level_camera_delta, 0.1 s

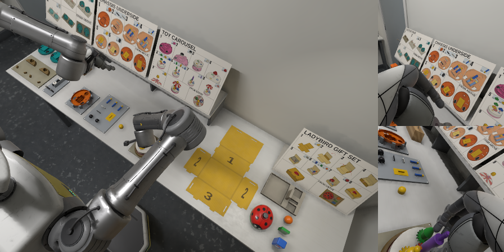R -182 1087 521, -1 100 -1, -17 1 99, 25, tips 15 30 134, 26 71 136, 7 71 135, -11 43 71. L -303 752 701, 54 79 30, 49 0 -87, 15, tips 15 -29 134, 16 -73 135, 7 -47 80, -11 -43 71. Base. Camera 2015, 4 88 48, 100 -4 0

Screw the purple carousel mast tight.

R500500500500500500490t501506500i500494500m500495500r500500500 L500500500500500500499t500500500i500500500m500500500r500500500 B500500500
